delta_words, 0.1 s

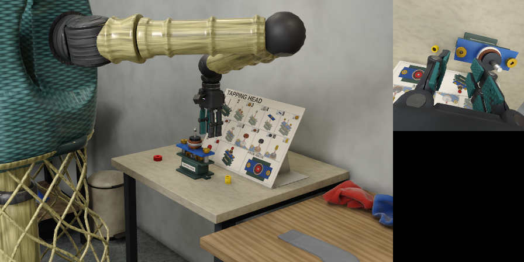R 53 530 1841, 0 100 0, -54 0 84, 42. Base. Camera 708, 0 28 96, 100 -1 0

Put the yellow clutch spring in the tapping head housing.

R right 24 down 27 near 22 cw 20 B500500500
